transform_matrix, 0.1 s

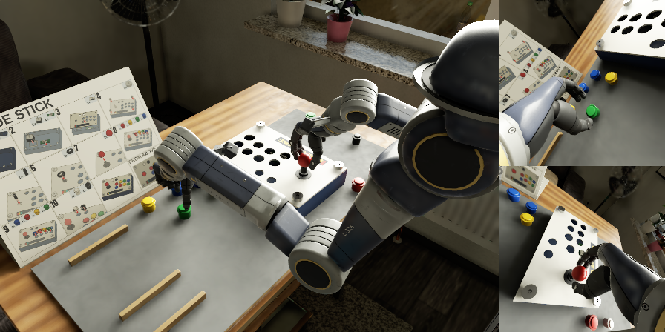R 402 -49 110, 0 0 -100, 96 -26 0, 34, tips 15 22 124, 24 71 125, 6 71 125, -10 41 57, -22 40 52. L 544 215 76, 1 0 -100, -88 47 -1, 45, tips 15 -17 124, 24 -77 125, 7 -77 125, -10 -40 66, -22 -39 59. Base. Camera -35 630 715, 53 -58 -62, -73 -68 2
right matrix: 0.265 0.964 -0.004 0.402 0.964 -0.265 0.000 -0.049 -0.001 -0.004 -1.000 0.110; gripper: 0.034; thumb: 0.015 0.022 0.124; index: 0.024 0.071 0.125; middle: 0.006 0.071 0.125; ring: -0.010 0.041 0.057; little: -0.022 0.040 0.052
left matrix: -0.473 -0.881 0.007 0.544 -0.881 0.473 -0.001 0.215 -0.003 -0.007 -1.000 0.076; gripper: 0.045; thumb: 0.015 -0.017 0.124; index: 0.024 -0.077 0.125; middle: 0.007 -0.077 0.125; ring: -0.010 -0.040 0.066; little: -0.022 -0.039 0.059
base: 0.000 0.000 0.000

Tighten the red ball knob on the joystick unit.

right matrix: -0.139 0.990 -0.003 0.403 0.990 0.139 0.000 -0.048 0.000 -0.003 -1.000 0.111; gripper: 0.042; thumb: 0.015 0.018 0.124; index: 0.023 0.076 0.125; middle: 0.006 0.076 0.125; ring: -0.010 0.040 0.063; little: -0.021 0.039 0.056
left little: -0.021 -0.039 0.059
